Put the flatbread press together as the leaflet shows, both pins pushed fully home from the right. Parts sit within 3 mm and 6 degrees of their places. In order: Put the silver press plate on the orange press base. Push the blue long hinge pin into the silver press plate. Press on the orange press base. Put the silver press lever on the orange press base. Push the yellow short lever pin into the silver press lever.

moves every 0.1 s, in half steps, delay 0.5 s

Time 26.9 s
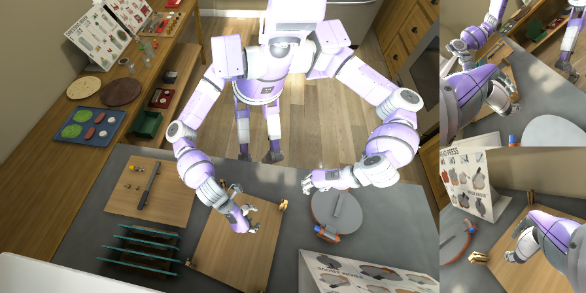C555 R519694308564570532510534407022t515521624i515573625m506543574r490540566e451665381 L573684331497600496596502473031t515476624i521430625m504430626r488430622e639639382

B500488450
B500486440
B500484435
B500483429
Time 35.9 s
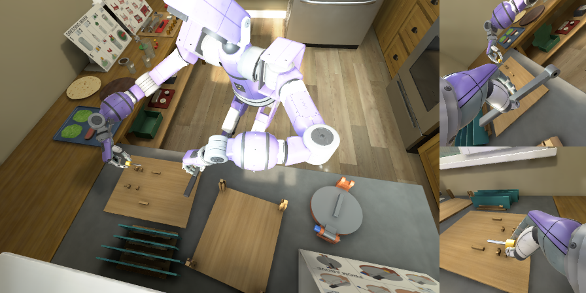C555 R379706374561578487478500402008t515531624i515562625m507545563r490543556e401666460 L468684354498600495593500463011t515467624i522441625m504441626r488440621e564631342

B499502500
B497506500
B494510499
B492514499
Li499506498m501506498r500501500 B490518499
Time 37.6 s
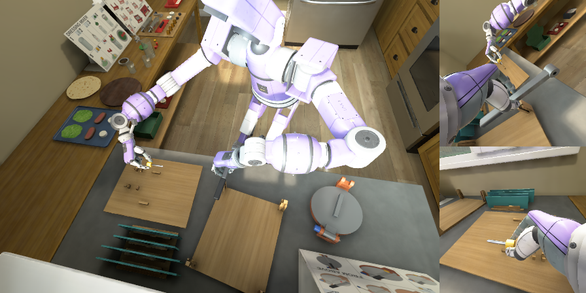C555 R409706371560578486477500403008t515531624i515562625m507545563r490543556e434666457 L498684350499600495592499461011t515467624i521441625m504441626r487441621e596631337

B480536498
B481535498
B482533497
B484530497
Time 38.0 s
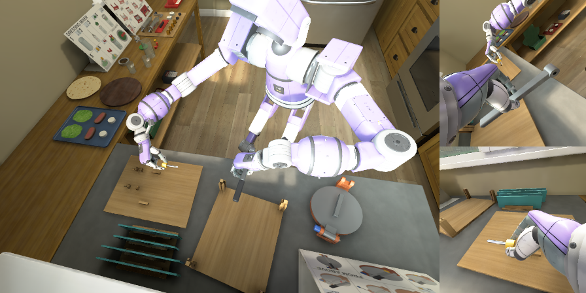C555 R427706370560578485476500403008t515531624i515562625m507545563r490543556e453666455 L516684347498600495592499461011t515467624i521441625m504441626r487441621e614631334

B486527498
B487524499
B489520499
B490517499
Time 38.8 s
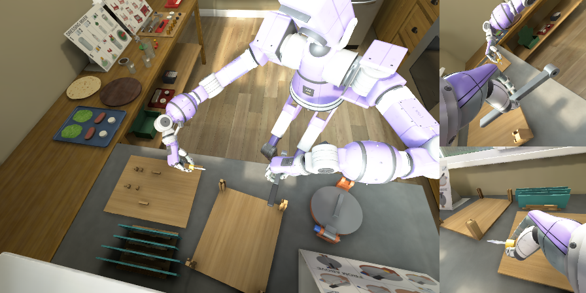C555 R456705366560578485475500403008t515531624i515562625m507545563r490543556e482666451 L545684343498600495591500459011t515467624i521441625m504441626r487441621e641631328

hold
hold
hold
R518492500 L508500497r500502499
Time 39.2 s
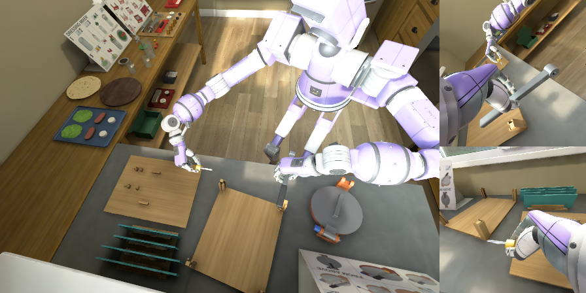C555 R462705366560579484475500403008t515531624i515562625m507545563r490543556e487666451 L551684342498600495591500459011t515467624i521440625m504441625r487441622e646631327

R536484500503502499500 L513502496500502500500
R559476503505506498500 L521502493
R575470502505506498500 L527502491500502500500
R591468501504506496500 L534504490500502500500
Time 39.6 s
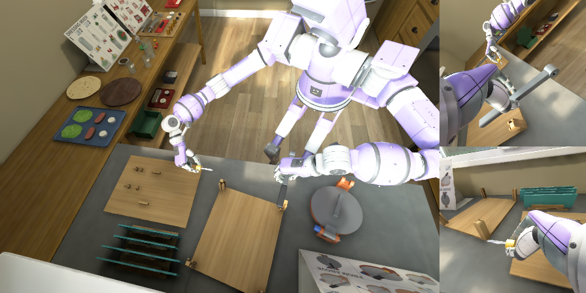C555 R462706366560578484474500403008t515531624i515562625m507545563r490543556e487666451 L550684342498600495591499459011t515467624i521440625m504441625r487441622e646631327

R597472502504508496500 L538506488499504502500
R600478501506508496500 L543506486499504502500
R606484499506506496500 L548506484500504500500
R605490497506506496500t500513496 L549506482500504500500
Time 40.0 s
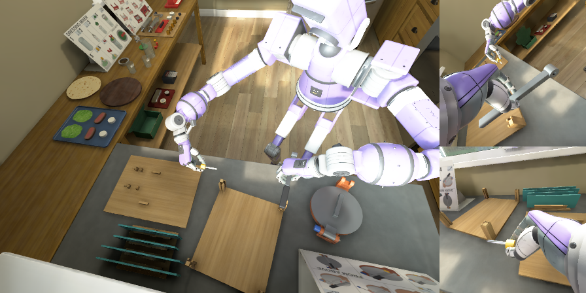C555 R471702366560579485472503404008t515531624i515562625m507545563r490543556e487669460 L554684341498600495591499458011t515467624i521440625m504441625r487442621e650631328

R605494497506506496500 L549506482500506500500
R605496497504506496500 L551508483500506500500
R605496497505506494500 L552508481500504500500
R605498497507508495500 L552508481500504500500
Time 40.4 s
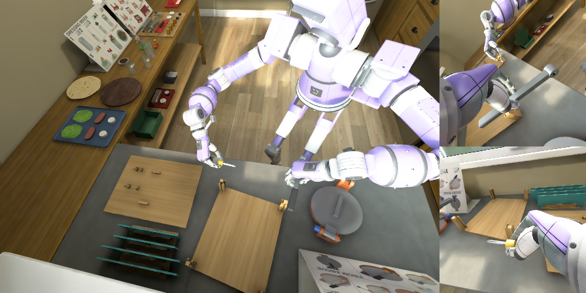C555 R492696366560578485466508406008t515531624i515562625m507545563r490543556e488670468 L563686338497600495590500456011t515467624i521440625m504441625r487442621e659632331

R605498497506508496500 L551508483500504500500
R605498497506506496500 L551506483500504500500
R606498498506506496500 L552506481498504499500
R606498495508506497500e531530446 L552508481498506499500
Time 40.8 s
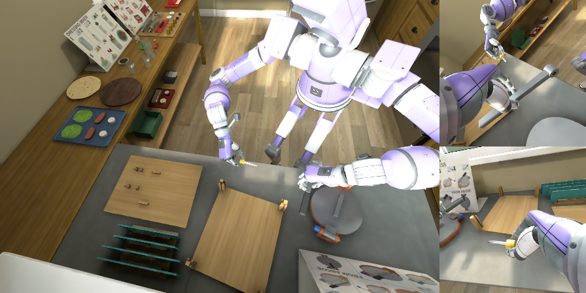C555 R515695366561577485462512408008t514531624i515562625m507545563r490543556e491674468 L573687334497600495588501452011t515467624i521440625m504441625r487442621e668632336

R603500496507508499500 L548508484499506502500
R603504496505508498500 L548508484
R603510496506506496500 L548508484500504500500
R604518494506506496500 L543510486
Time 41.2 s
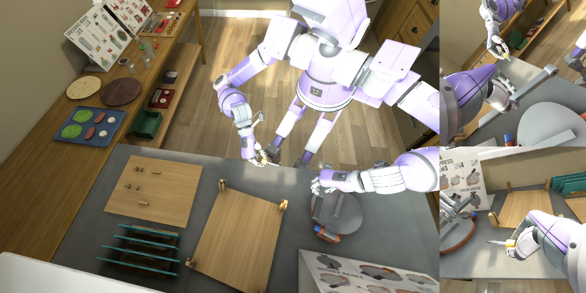C555 R538694365563577485458518411008t514531624i515562625m507545563r490543556e497681460 L585689330496600495586501450011t515467624i521440625m504441625r487442621e676631341

R599522494505508498500 L533514488500504500500
R598526493505508498500e569528456 L525518490
R591530492505506498500e566522462 L519520494
R574530490505504498500e557518475 L511524496
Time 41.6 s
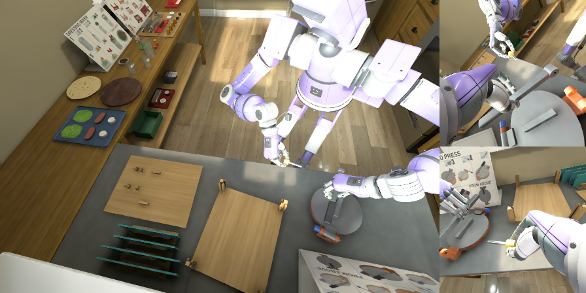C555 R560695364563576485453523415008t514531624i515562625m507545563r490543556e507688448 L596691327495600494585501447011t515467624i521440625m504441625r487442621e682630346

R557530489e546512485 L505522498
R542530488e531508491 L503518499
R526524488e521506495 L500512500
R514514494501502498500e512504499 L499508502
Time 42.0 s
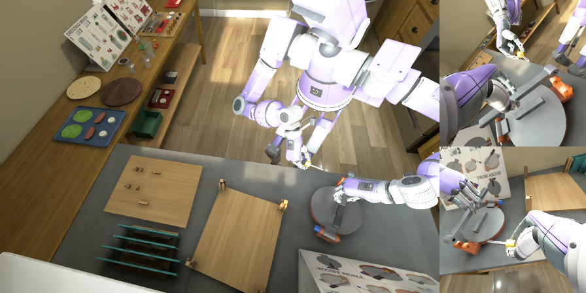C555 R582700362564576485449527419008t514531624i515562625m507545563r490543556e522695439 L602694324495600494583501445011t515467624i521440625m504441625r487442621e684630348

hold
R498500499500500500500
hold
L500500500500502500500
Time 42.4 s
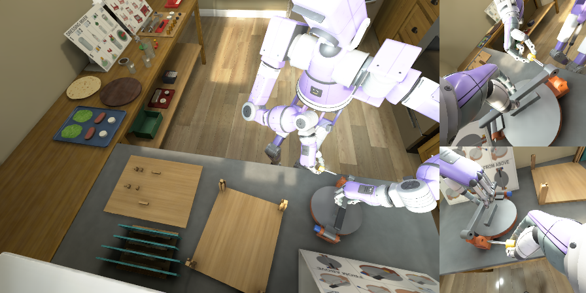C555 R594707360564576486448529420008t514531624i515562625m507545563r490543556e530697436 L604699324495600494583501445011t515467624i521440625m504441625r487442621e684631347

R500500500500502500500 L500502500499504497500
R503500499 L498504499
R504500497501502503500 L498508499499502497500
R504500496501504503500t502513496 L500512500
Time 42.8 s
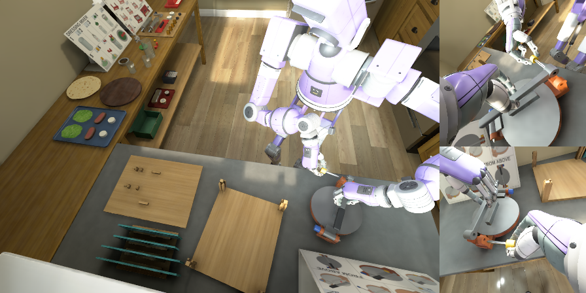C555 R595708359564575486447530420008t514531624i515562625m507545563r490543556e530697436 L604699324495600494583501445011t515467624i521440625m504441625r487442621e684631347

R504500496 L500514500
R504500497500502500500 L500514500
hold
hold
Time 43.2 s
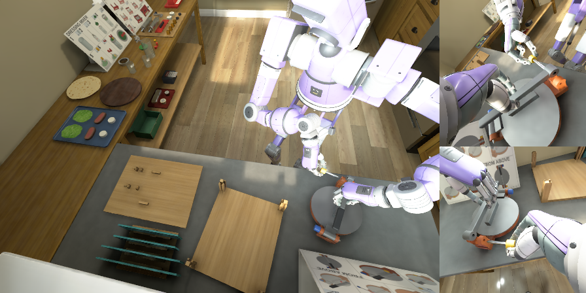C555 R595708359564576485447530421008t514531624i515562625m507545563r490543556e531697436 L603700324496600494582500443011t515467624i521440625m504441625r487442621e683631346

hold
L500490500
L500482500
L499482502496500503500
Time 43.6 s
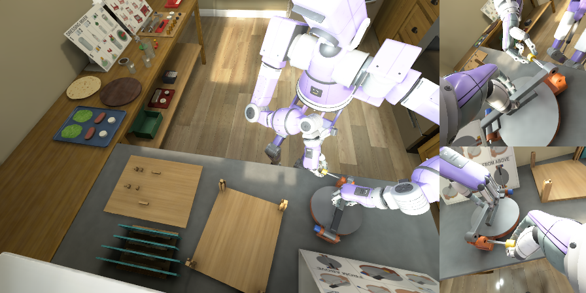C555 R596708358563576484445529422008t515531624i515562625m507545563r490543556e532697435 L603703324497600494582499443011t515467624i521440625m504441625r487442621e682632346

L499488502496500504500
L500492500496500504500t498488496m500505498
L502494501494500504500
L501496503494500504500
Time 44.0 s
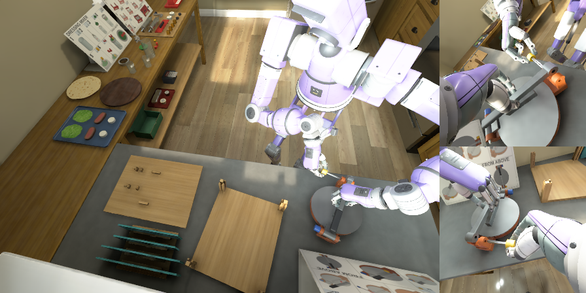C555 R596708358563576484445529422008t515531624i515562625m507545563r490543556e532697435 L603702324497600494582499443011t515467624i521440625m504441625r487442621e682631346

L499496502496500504500
L500498500
hold
hold
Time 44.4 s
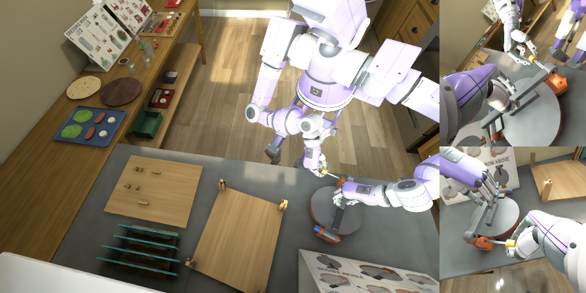C555 R596708358563576484445529422008t515531624i515562625m507545563r490543556e532697435 L603700324494599491582500443011t515467624i521440625m504441625r487442621e684630348

L500502500503500499500
L502506501504500497500
R500502500500498500500 L502510501504500497500
L500512500
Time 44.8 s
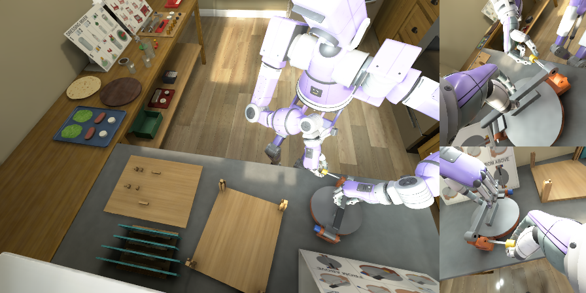C555 R596708358563576484445529422008t515531624i515562625m507545563r490543556e532697435 L603699324492599488582500443011t515467624i521440625m504441625r487442621e685630349

R500500500 L500514500
L500514500
R503500499 L500508500
hold
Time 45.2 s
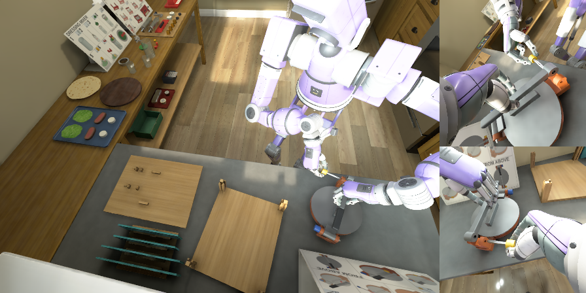C555 R596708358563576484445529422008t515531624i515562625m507545563r490543556e532697435 L604700324493599490582500443011t515467624i521440625m504441625r487442621e685630348

R500500500
hold
hold
hold
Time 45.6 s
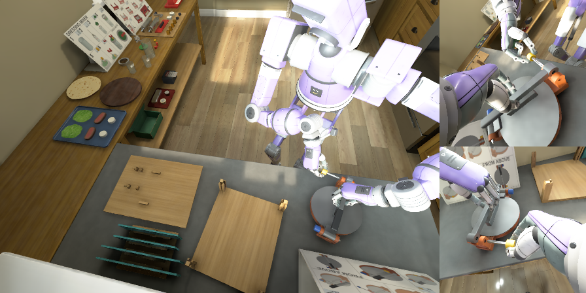C555 R596708358563576485445529422008t515531624i515562625m507545563r490543556e532697435 L604703324493599490582500443011t515467624i521440625m504441625r487442621e684631348

R504500497500498500500 L500506500
R506498496 L500514500500498500500
R509498496499498497500 L500518500
R509500496 L500514500
R506500496500500500500 L500508500
hold
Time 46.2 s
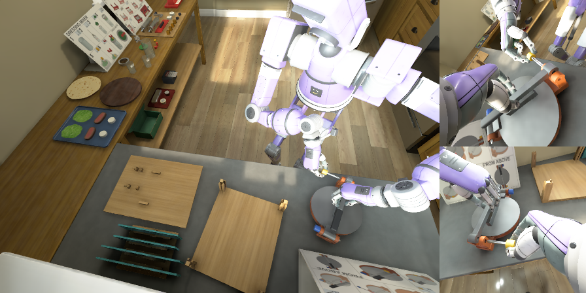C555 R596708358563576485446529421008t515531624i515562625m507545563r490543556e533697435 L604704324493599490582500443011t515467624i521440625m504441625r487442621e684631347

hold
R500500500
Lt499491498i500504499m501504499
Lt500497499i500501499m500501499r500501500
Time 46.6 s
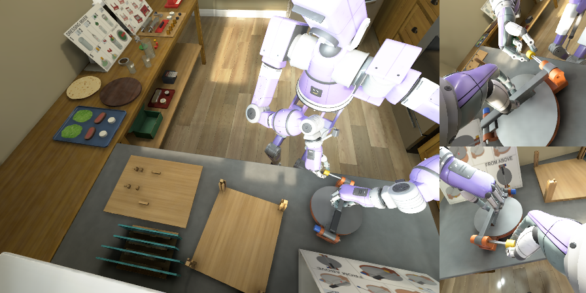C555 R598708357564576485447530421008t515531624i515562625m507545563r490543556e534697434 L604707324493599490583500444011t515467624i521440625m504441625r487442621e683632347

Lt500501500i500499500m500499500r500499500
Lt500501500i500499500r500498500
Lt500502500i500498500m500498500r500497500
Lt500502500i500497500m500497500r500497500
Lt500506500i500494500m500493500r500493500
Lt500506500i500493500m500492500r500491500
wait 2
